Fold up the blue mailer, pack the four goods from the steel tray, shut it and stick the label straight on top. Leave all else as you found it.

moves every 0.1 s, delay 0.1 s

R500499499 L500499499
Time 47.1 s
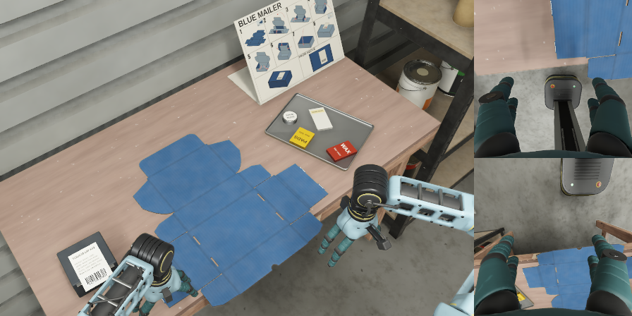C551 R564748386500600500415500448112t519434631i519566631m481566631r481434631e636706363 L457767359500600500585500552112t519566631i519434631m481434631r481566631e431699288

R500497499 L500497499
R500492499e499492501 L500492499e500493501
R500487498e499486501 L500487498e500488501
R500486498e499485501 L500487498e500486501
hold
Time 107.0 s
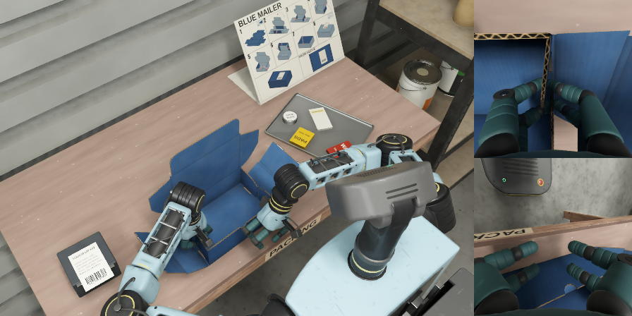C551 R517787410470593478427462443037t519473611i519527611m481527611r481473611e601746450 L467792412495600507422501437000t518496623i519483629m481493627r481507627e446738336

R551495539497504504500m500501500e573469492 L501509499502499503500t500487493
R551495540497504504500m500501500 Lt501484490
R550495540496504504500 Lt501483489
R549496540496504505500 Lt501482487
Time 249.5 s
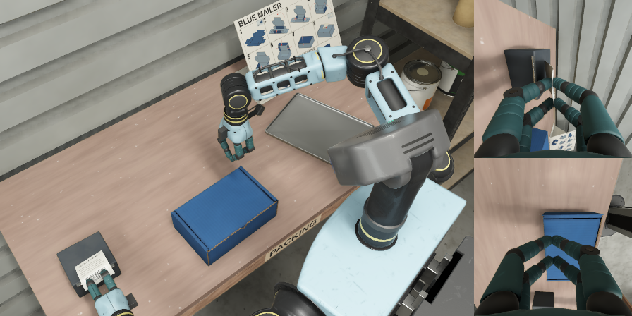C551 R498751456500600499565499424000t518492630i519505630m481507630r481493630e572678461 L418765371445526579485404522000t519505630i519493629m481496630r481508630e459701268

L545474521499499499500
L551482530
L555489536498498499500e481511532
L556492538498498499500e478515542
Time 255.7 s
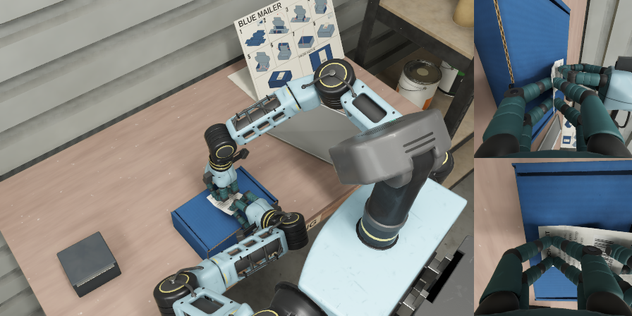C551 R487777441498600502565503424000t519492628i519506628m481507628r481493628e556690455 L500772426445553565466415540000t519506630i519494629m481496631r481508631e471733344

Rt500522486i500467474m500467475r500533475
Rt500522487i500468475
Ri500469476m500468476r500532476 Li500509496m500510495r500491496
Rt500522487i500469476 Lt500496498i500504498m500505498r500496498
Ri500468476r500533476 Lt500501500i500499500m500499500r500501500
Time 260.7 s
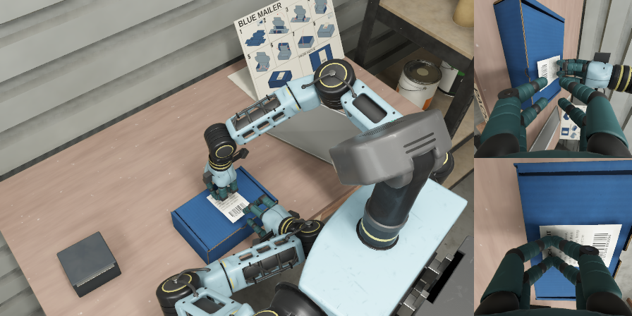C551 R487777441498600502565503424000t519494629i519503629m481504629r481495629e556689455 L510762415445553565466415540016t519516631i519484631m481484631r481516631e472734344

R502496496e501495500 L489495491498500498500t500534500i500465499m500465499r500535500
R504492493e501492500 L484493486497500497500t500538499i500461499m500461499r500539499
R509492488 L481491483497500497500t500528499i500471499m500470499r500530499
R513495483t500524485r500535473 L479491481496499497500t500516499i500481499m500481499r500519499
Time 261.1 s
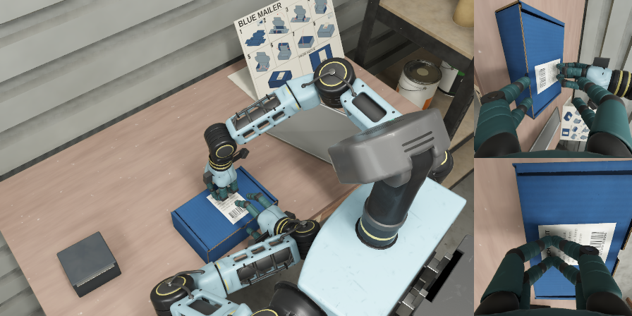C551 R487776441498600502565502424000t519494629i519503629m481504629r481495629e556688455 L506761413446555564464417542081t519550632i519453632m481453632r481547632e469733341

R515500482 L479491482496499497500
R510501487 L485494488
Rm500466473
L498499498500500500500
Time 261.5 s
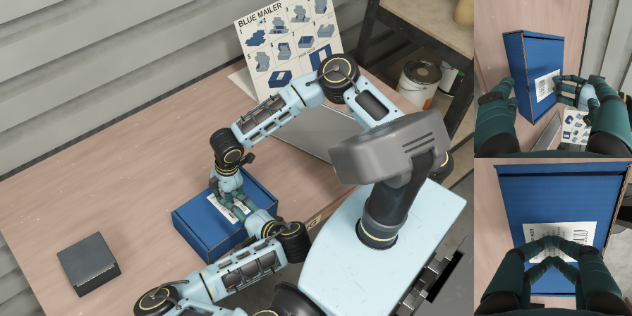C551 R492775435498600502565503424000t519494629i519503629m481504629r481495629e558686456 L500758407448560561461420546112t519566631i519434631m481434631r481566631e463730335

Rt500523486i500467474m500467474r500533474
Rt500517490i500474482m500474482r500526482
Rt500511494i500482489m500483489r500518489
R502500498t500504498i500492495m500492495r500508495 L498498497
R505501496t500498501i500501500m500501500r500499500 L495497494499500499500
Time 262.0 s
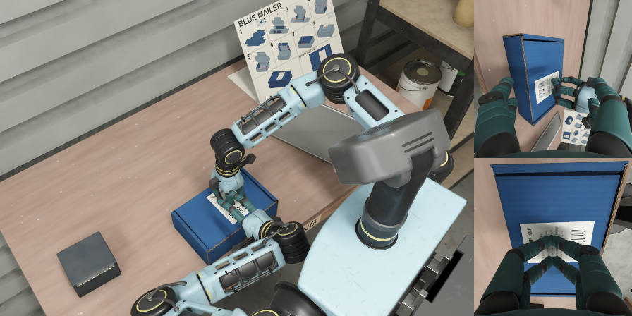C551 R492775435498600502565502424000t519493629i519503629m481505629r481495629e558686456 L499758407448560561461420546112t519566631i519434631m481434631r481566631e463730334

R505504496m500501500 L490494490498500498500
R504507497t500499500 L486493487497500498500
R502507499t500501499i500498499m500498499r500502499 L485493487497500498500
R501506499t500512493i500483489m500483489r500517489 L488495490
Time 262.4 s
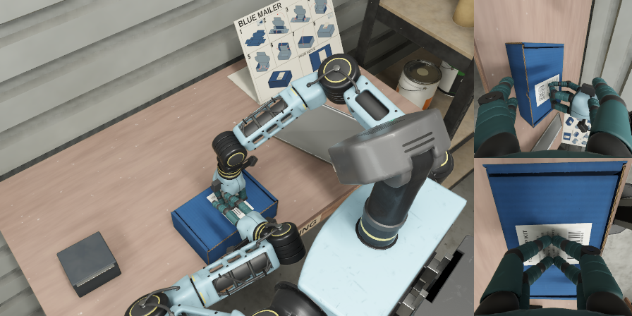C551 R493777434498600502565502424000t519491630i519505630m481507630r481493630e558687457 L496757404450562560460422548112t519566631i519434631m481434631r481566631e460729330

Rt500521487i500470477m500470478r500530478 L493497494499500499500
R501504499t500523485i500467473m500467474r500533474 L497498497
Rt500523486i500468474
Ri500468475 L500500499
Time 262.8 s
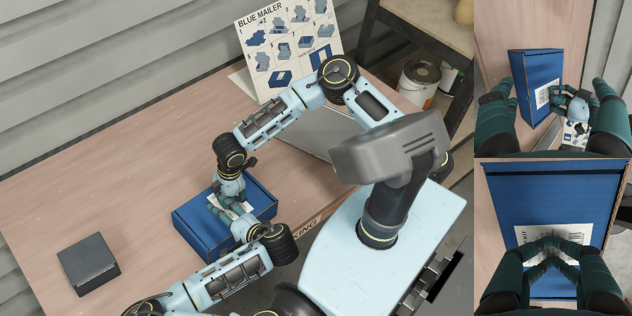C551 R493777434498600502565503424000t519494628i519503628m481505628r481495628e558687457 L493755402451564559459423549112t519566631i519434631m481434631r481566631e458727327

Rt500523487m500467476r500533476
Ri500467475
R501502499
R501501499m500466475r500533475
R502498499
R503494497t500524486i500466474r500534474
R506492493m500466474
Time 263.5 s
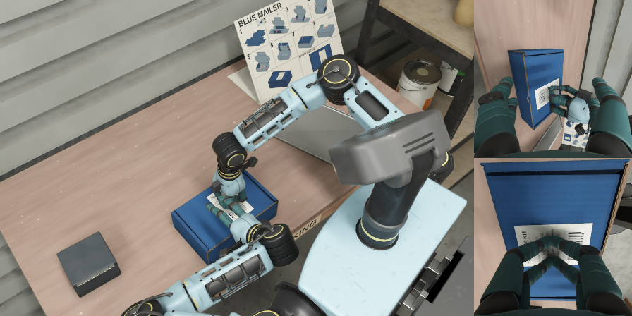C551 R493777434498600502565502424000t519494629i519503629m481504629r481495629e558687457 L493756402450564559459423549112t519566631i519434631m481434631r481566631e458727326

R511493486
R514496483i500466473
R511499487
hold
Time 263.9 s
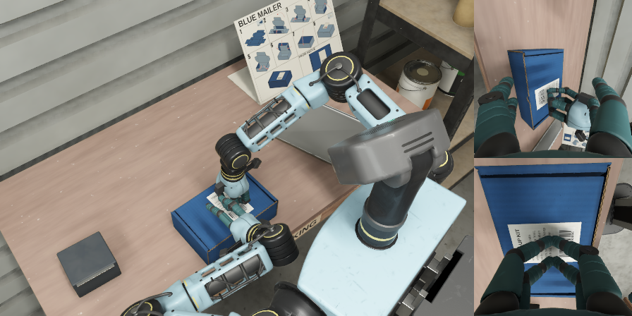C551 R496775431498600502565503424000t519494629i519503629m481504629r481495629e560686457 L493756402450564559459423549112t519566631i519434631m481434631r481566631e458727327

R502500498
Rt500522487i500468475m500468476r500532476
R501500499t500516491i500476483m500476484r500524484
R504501495t500510495i500484490m500485491r500516491
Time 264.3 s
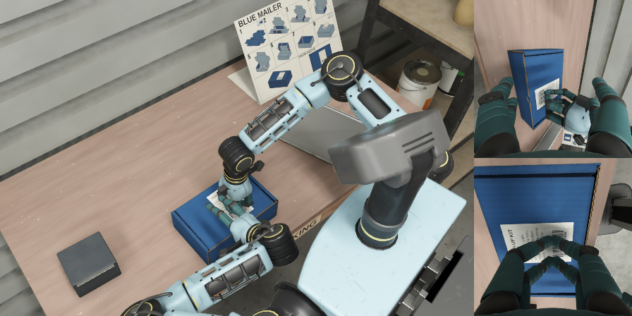C551 R497775429498600502565502424000t519494629i519503629m481504629r481495629e560686457 L493756402450564559459423549112t519566631i519434631m481434631r481566631e458727326

R507503492t500503498i500494496m500494496r500506496
R507505492t500498501i500501500m500501500r500499500
R505508495m500501500
R503507497t500499500
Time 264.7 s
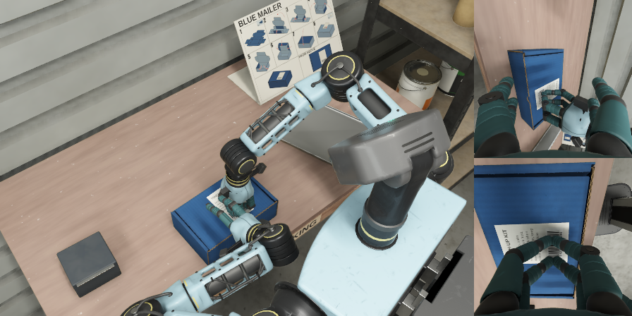C551 R499776428498600502565502424000t519492629i519505629m481506629r481494629e560686458 L493756402450564559459423549112t519566631i519434631m481434631r481566631e458727327

R501506499
Rt500509496i500486493m500486493r500514493
Rt500519490i500473482m500473482r500527482
Rt500524485i500466473m500466474r500534474
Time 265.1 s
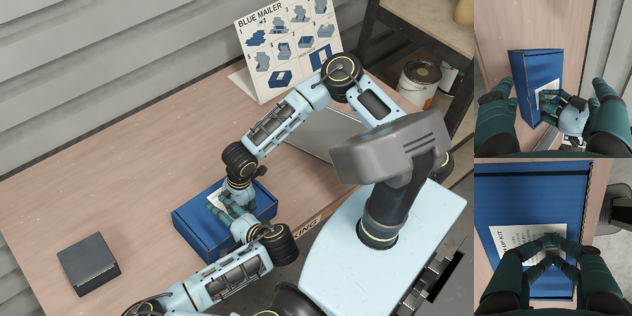C551 R499777427498600502565503424000t519492629i519504629m481506629r481494629e560686457 L493756401450564559459423549112t519566631i519434631m481434631r481566631e458727326

hold
Rt500523486
Rm500467475r500533475
R501500500t500519490i500471480m500471480r500529480
R501494500t500493505i500499502m500499502r500501502
R503483503t500460507i500541507m500539507r500461507
R508468508t500448504i500561502m500560502r500439502
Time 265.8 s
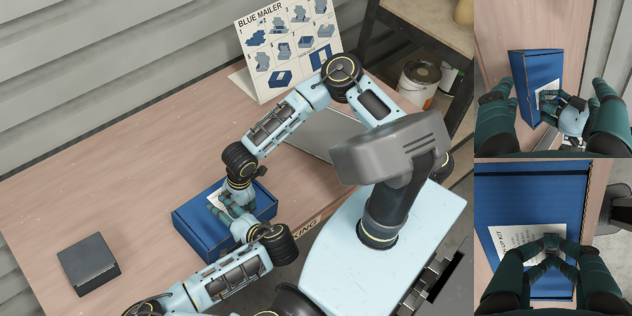C551 R499777427499600502565502424000t519493629i519503629m481505629r481495629e560687458 L493756402450564559459423549112t519566631i519434631m481434631r481566631e458727326

R516461515t500451498i500558499r500444499e527478509
R526463525t500472495m500535495
R533471534
R538478540
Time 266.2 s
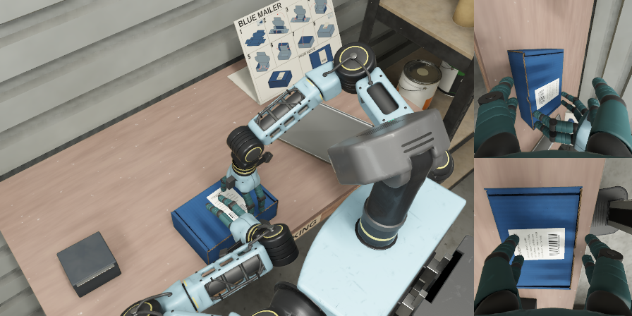C551 R503766432498600502565503424106t519438633i519560633m481560633r481439633e568680460 L493756401450564559459423549112t519566631i519434631m481434631r481566631e458727326

R539482542
R539484540e550497505
R534486535
R526489526
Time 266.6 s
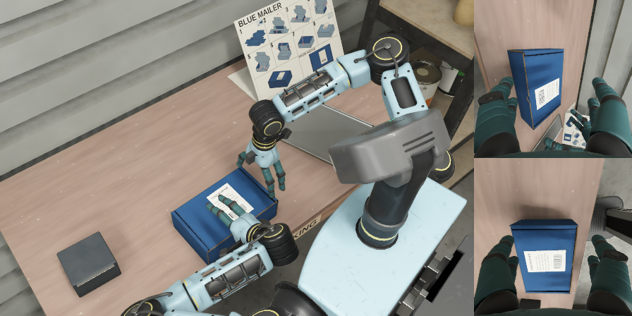C551 R516759446498600502565503424112t519434631i519565631m481566631r481435631e587679464 L493756402450564559459423549112t519566631i519434631m481434631r481566631e458727326

R517493517
hold
hold
hold
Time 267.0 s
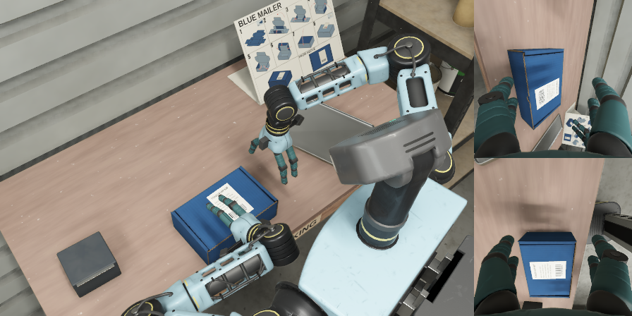C551 R523756453498600501565502424112t519434631i519565631m481566631r481435631e596679464 L493756402450564559459423549112t519566631i519434631m481434631r481566631e458727326

R500499499
hold
hold
hold
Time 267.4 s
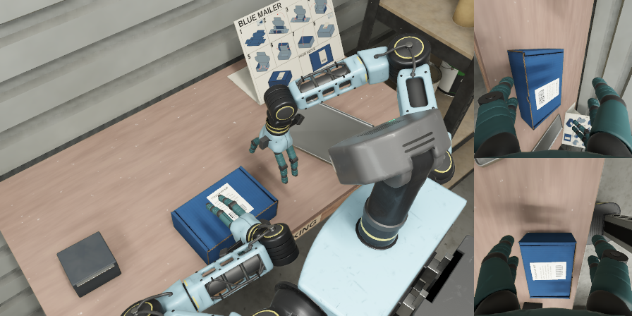C551 R523756453498600502565502424112t519434631i519565631m481566631r481435631e596679464 L493756402450564559459423549112t519566631i519434631m481434631r481566631e458727326

hold
hold
hold
hold
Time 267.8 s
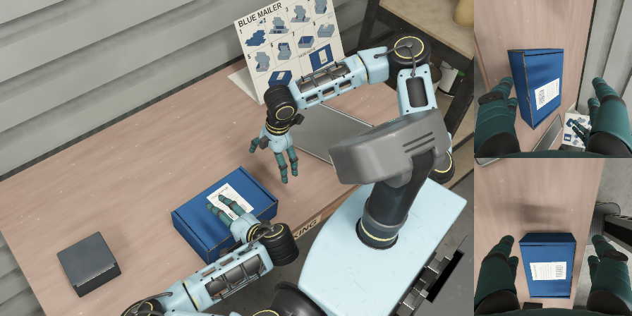C551 R523756453498600502565502424112t519434631i519565631m481566631r481435631e596679464 L493756402450564559459423549112t519566631i519434631m481434631r481566631e458727326

hold
hold
hold
hold
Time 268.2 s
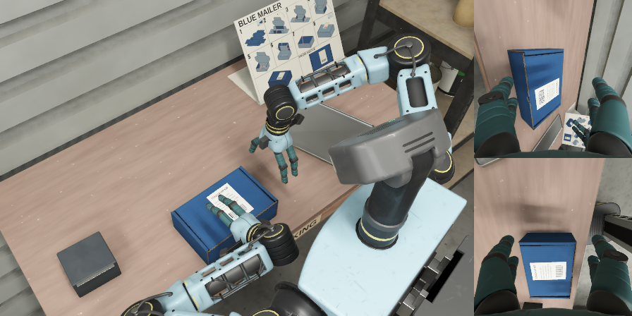C551 R523756453498600502565502424112t519434631i519565631m481566631r481435631e596679464 L493756402450564559459423549112t519566631i519434631m481434631r481566631e458727326

done
